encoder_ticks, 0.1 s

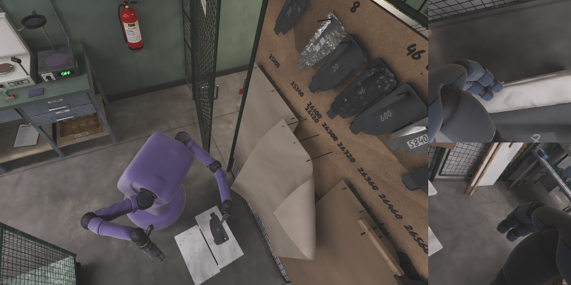R joints 89 133 -41 135 -79 63 -144, 420 -480 835, 1 0 -100, 94 -33 1, 83, tips 17 -11 104, 26 92 107, 7 92 107. L joints 100 -5 -83 51 77 -80 135, 685 -76 546, -13 -69 -71, -12 -70 70, 72, tips 16 0 105, 26 -87 106, 7 -87 106. Torso joints 17. Camera 739 -614 2338, -18 53 -83, 92 39 5
3058,3556,1581,3585,1154,2762,410,83,17,-11,104,26,92,107,7,92,107,3188,1994,1102,2627,2925,1134,3581,72,16,0,105,26,-87,106,7,-87,106,17

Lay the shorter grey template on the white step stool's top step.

3059,3557,1581,3585,1155,2762,409,83,17,-11,104,26,92,107,7,92,107,3188,1996,1105,2620,2926,1135,3571,73,16,1,106,26,-83,108,7,-92,104,17
